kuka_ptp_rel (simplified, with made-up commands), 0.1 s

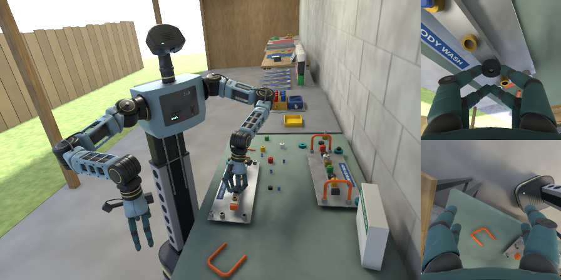R joints 52 74 -51 97 -99 93 44, 459 -417 1030, 0 1 -100, -91 42 0, 112, tips 18 -65 131, 19 65 131, -19 65 131, -19 -65 131. L joints 74 29 -97 101 -102 61 73, 422 0 929, 0 -30 -95, 100 2 0, 24, tips 19 20 130, 19 -19 130, -19 -6 126, -19 5 126. Torso joints 795. Base. Camera 1120 -601 1607, -73 54 -43, 63 76 -12

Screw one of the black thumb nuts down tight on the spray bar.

L: PTP_REL {A1 0.17, A2 -1.94, A3 0.24, A4 -3.19, A5 3.42, A6 3.32, A7 -14.14}
L: GRIP(9.1)
